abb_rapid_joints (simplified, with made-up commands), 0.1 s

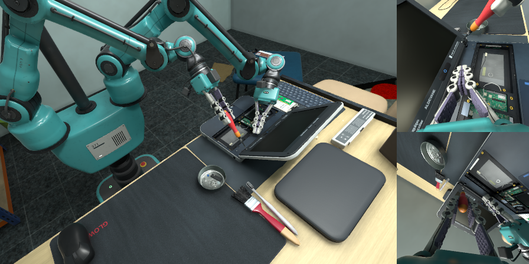R joints -59 39 127 -39 69 43, 512 322 147, 69 0 -72, -28 92 -27, 20. L joints 44 59 138 54 106 78, 566 421 51, 34 -75 -57, -91 -41 0, 0. Torso joints 162. Camera 876 -50 620, -58 40 -71, 65 75 -11
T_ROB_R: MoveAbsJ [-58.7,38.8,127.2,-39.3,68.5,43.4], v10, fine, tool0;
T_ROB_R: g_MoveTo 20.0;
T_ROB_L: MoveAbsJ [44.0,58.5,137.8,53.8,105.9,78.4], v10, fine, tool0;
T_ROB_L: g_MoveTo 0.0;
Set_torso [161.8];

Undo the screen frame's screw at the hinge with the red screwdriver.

T_ROB_R: MoveAbsJ [-58.2,38.4,127.1,-38.6,67.9,79.3], v30, fine, tool0;
T_ROB_R: g_MoveTo 0.0;
T_ROB_L: MoveAbsJ [43.9,58.6,137.9,53.4,105.9,78.4], v20, fine, tool0;
T_ROB_L: g_MoveTo 0.1;
